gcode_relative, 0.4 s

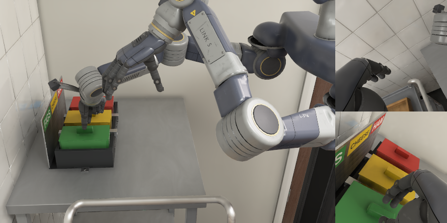R 662 -242 141, 15 -6 -99, -15 -99 4, 21, tips 16 27 125, 24 62 126, 7 63 125, -10 43 56, -22 42 51. L 536 50 389, 0 0 -100, -100 0 0, 96, tips 15 12 123, 21 -106 124, 4 -106 125, -13 -107 122, -28 -104 102. Base. Camera 623 802 754, -19 -85 -49, -98 20 2

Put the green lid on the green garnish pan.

T1 G91 G1 X-64.6 Y8.7 Z23.6 A0.0 B0.0 C0.0 S29.2
T1 M100 (thumb) -0.9 0.4 0.0
T1 M100 (index) -1.1 2.0 -0.4
T1 M100 (middle) 0.0 2.4 0.0
T1 M100 (ring) 0.2 -1.7 5.5
T1 M100 (little) -0.3 -1.3 3.6
